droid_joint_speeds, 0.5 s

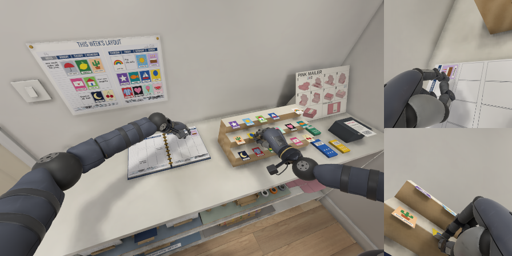R joints 36 83 -71 113 -57 -32 134, 549 -367 124, 70 11 -70, 69 11 71, 0, tips 15 42 124, 16 53 125, 7 43 70, -10 40 62, -21 40 56. L joints 71 12 -84 64 64 -45 13, 660 -37 49, 3 -3 -100, -74 67 -4, 0, tips 33 -78 95, 29 -110 122, 6 -41 64, -10 -37 59, -22 -38 54. Torso joints 667. Base. Head -9 42. Camera 133 -13 605, 73 -11 -67, -15 -99 0

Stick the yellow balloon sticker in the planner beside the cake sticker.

[0.08, 0.13, 0.07, 0.22, 0.36, 0.01, -0.27, 1.00, 0.000, -0.002, 0.001, 0.000, 0.000, 0.000, 0.000, 0.000, -0.009, 0.000, 0.000, -0.005, -0.002, 0.001, -0.006, 0.00, 0.00, 0.00, -0.01, 0.00, 0.00, -0.01, 1.00, 0.000, 0.000, 0.000, 0.000, 0.000, 0.000, 0.000, 0.000, 0.000, 0.000, 0.000, 0.000, 0.000, 0.000, 0.000, 0.000, 0.000, 0.000, 0.000, 0.00, 0.00]
